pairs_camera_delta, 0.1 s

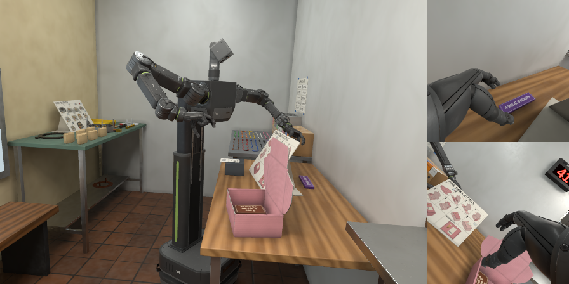R -34 -52 1271, 53 81 25, 83 -56 4, 67, tips 13 -1 105, 20 79 105, 5 79 106, -9 34 55, -18 33 50. L 493 3 1738, -21 81 -55, -96 -8 25, 66, tips 13 0 105, 20 -78 105, 5 -79 105, -8 -34 56, -18 -33 50. Base. Camera 503, 4 -98 -19

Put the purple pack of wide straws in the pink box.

R: position x=+0 y=+0 z=+0 rotation rx=+0.1 ry=+0.0 rz=+0.0 thumb thumb_x=+0 thumb_y=+0 thumb_z=+0 middle middle_x=+0 middle_y=-1 middle_z=+0 ring ring_x=+0 ring_y=+1 ring_z=+0 little little_x=+0 little_y=+0 little_z=+0 | L: position x=+17 y=+56 z=-46 rotation rx=+5.0 ry=+1.0 rz=-1.3 thumb thumb_x=+0 thumb_y=+0 thumb_z=+0 middle middle_x=+0 middle_y=+0 middle_z=+0 ring ring_x=+0 ring_y=+0 ring_z=+0 little little_x=+1 little_y=+0 little_z=-1 | base forward=+0 left=+0 turn_left=+0.0
